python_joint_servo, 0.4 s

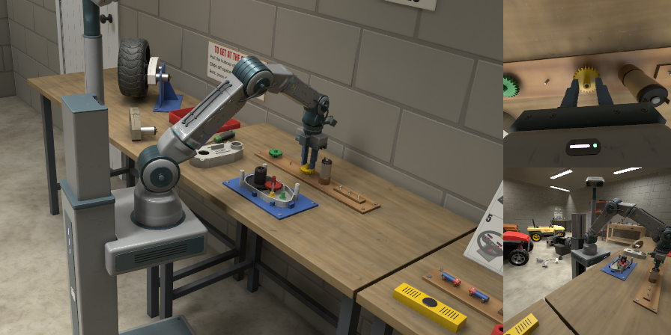R joints 13 40 27 84 -19 61 8, 637 50 50, -1 1 -100, 18 -98 -1, 30. Torso joints 448. Base. Camera -498 -1463 888, 47 78 -42, 87 -48 7
arm.servo_j([0.221, 0.706, 0.474, 1.465, -0.339, 1.059, 0.147])
arm.gripper.move(0.030)
torso.move(0.448)
base.move(0.000, 0.000, 0.000)

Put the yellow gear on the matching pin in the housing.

arm.gripper.move(0.000)
